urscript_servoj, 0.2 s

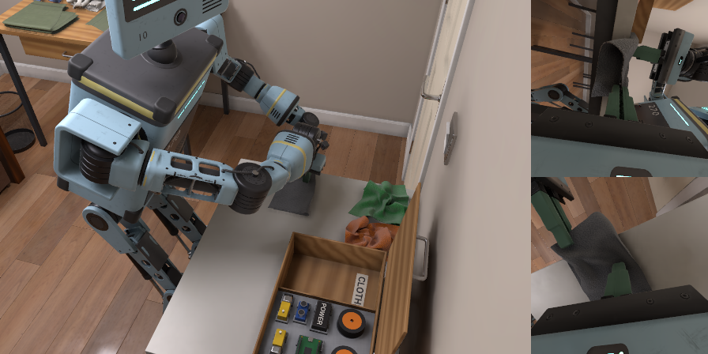R joints 92 -12 -95 67 73 -70 1, 423 187 16, 0 21 -98, 99 -17 -3, 0. L joints 26 48 -29 76 144 -82 -28, 360 266 3, 1 -100 -1, -1 -1 100, 3. Torso joints 437. Base. Camera 643 -932 1096, -22 69 -69, 96 29 -2
servoj([1.6027, -0.2158, -1.6601, 1.1655, 1.2691, -1.2165, 0.0138]) # right
rq_move(255) # right
servoj([0.4596, 0.8427, -0.4975, 1.3322, 2.5093, -1.4289, -0.4846]) # left
rq_move(247) # left
set_torso([0.437])
set_base([0.000, 0.000, 0.0000])

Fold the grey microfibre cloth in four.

servoj([1.5998, -0.2174, -1.6614, 1.1607, 1.2691, -1.2137, 0.0104]) # right
rq_move(252) # right
servoj([0.4342, 0.8522, -0.4890, 1.3543, 2.5138, -1.4221, -0.4919]) # left
rq_move(240) # left
